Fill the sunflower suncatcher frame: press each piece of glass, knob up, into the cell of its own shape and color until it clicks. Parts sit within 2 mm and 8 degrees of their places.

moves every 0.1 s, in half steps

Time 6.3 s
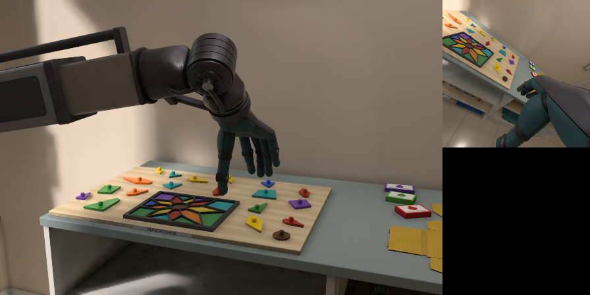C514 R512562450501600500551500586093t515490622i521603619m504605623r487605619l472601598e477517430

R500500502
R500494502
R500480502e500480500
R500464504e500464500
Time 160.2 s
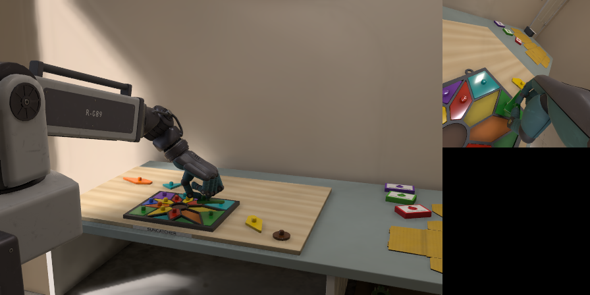C514 R490605539501600502598499480000t517536604i519559604m507533577r492529569l483531561e453550516

R439510475498558502500
R445510478496552502500
R458508483496540502500
R471508489498528504500
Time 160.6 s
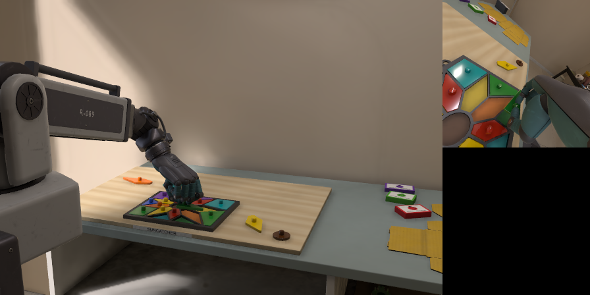C514 R479607534502600501586499449000t517536604i519559604m507533577r492529569l483531561e446551521

R481512494498518504500
R492516499498510502500
R498516500
R502514500
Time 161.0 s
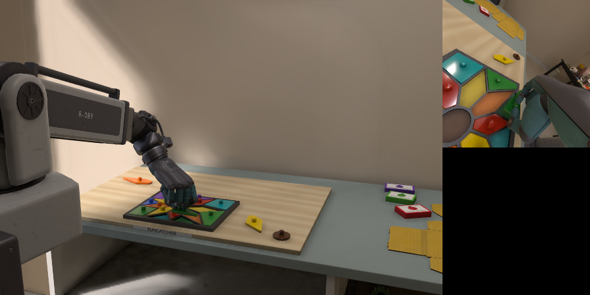C514 R477610534501600501582500443000t517536604i519559604m507533577r492529569l483531561e445554523

R502512500
R502508500
R502504500
hold
hold
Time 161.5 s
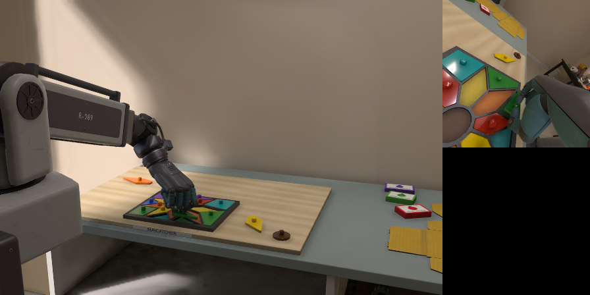C514 R477612534501600501582500443000t517536604i519559604m507533577r492529569l483531561e445555523

R502506502
R502512504
R502514502
R502514500
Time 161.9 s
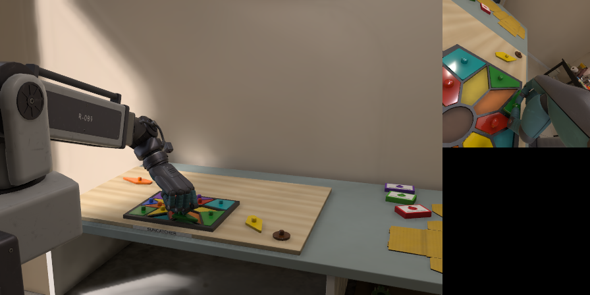C514 R477614534501600500582500443000t517536604i519559604m507533577r492529569l483531561e445557523

R502514500
R502512502
R502514502
R502516500
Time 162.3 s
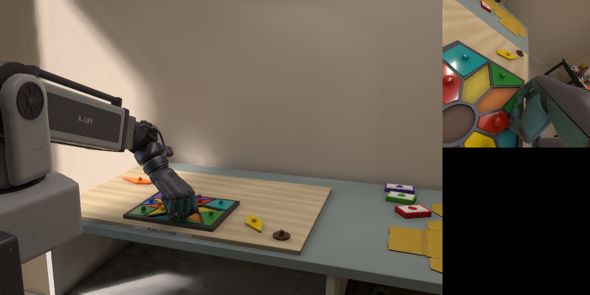C514 R478616534501600501582500443000t517536604i519558604m507533577r492529569l483531561e445559523

R500520500
R502524500
R502524500
hold
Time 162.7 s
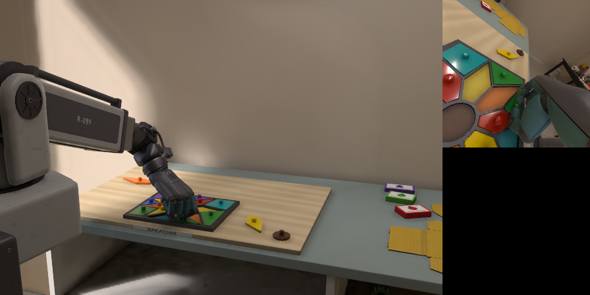C514 R477617534501600501582500443000t518536602i519558602m507533577r492529569l483531561e445560524

hold
R502510500
R502500500
R502492500
R502486500
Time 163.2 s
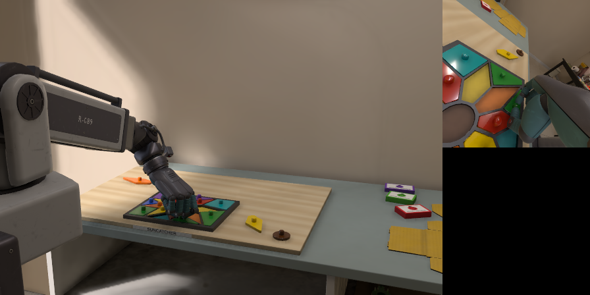C514 R477616534500600501582500443000t518536604i519559604m507533577r492529569l483531561e445559523

hold
Rt500503498i500496498m500500499r500500498
Rt500504498
hold
R502498502t500502499
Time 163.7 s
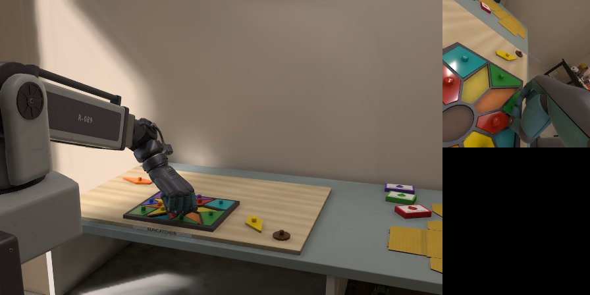C514 R477615534501600501582500443000t518537604i519556603m507533576r492529569l483531561e445558523

R504488502t500500499i500499499r500500499
R502478502500498500500t500499500i500501500r500500501
R496474515500496500500t500496501i499505502m500501503r500501503l500500502
R486472532500494500500t500493502i499508502m500502505l500500505
